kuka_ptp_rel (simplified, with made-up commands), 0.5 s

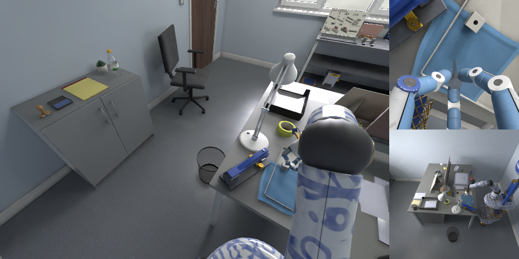R joints -28 37 -33 92 23 58 76, 559 39 150, -1 -1 -100, 3 -100 1, 13, tips 0 -13 146, 13 8 147, -14 8 146. Torso joints 478. Base. Head 31 46. Camera 9 193 764, 59 36 -72, 52 -85 0

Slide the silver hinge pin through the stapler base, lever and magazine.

PTP_REL {A1 0.12, A2 0.27, A3 0.06, A4 -0.32, A5 0.06, A6 0.14, A7 0.00}
GRIP(0.0)
SET_base({forward -109.2, left -0.1, turn_left 0.09})
